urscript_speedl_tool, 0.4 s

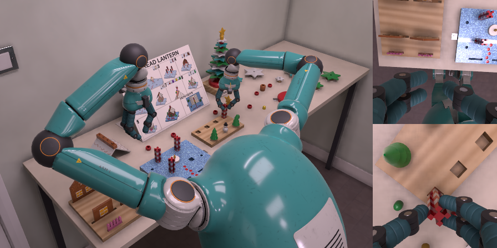R 177 860 1350, -7 100 0, -100 -7 3, 12, tips 0 -15 145, 12 13 147, -12 13 147. L -133 631 853, 0 100 0, 72 0 70, 17, tips 0 17 145, 12 -17 147, -12 -17 147. Base. Camera 937, 0 58 82, 100 0 0

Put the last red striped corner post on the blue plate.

speedl(in_tool([0.021, 0.019, -0.115, 0.00, 0.00, 0.00]), a=5) # right
rq_move(255) # right
set_thumb([0.000, 0.000, 0.000]) # right
set_index([0.000, 0.000, 0.000]) # right
set_middle([0.000, 0.000, 0.000]) # right
speedl(in_tool([0.000, 0.000, 0.000, 0.00, 0.00, 0.00]), a=5) # left
rq_move(221) # left
set_thumb([0.000, 0.000, 0.000]) # left
set_index([0.000, 0.000, 0.000]) # left
set_middle([0.000, 0.000, 0.000]) # left
set_base([0.000, 0.000, 0.000])
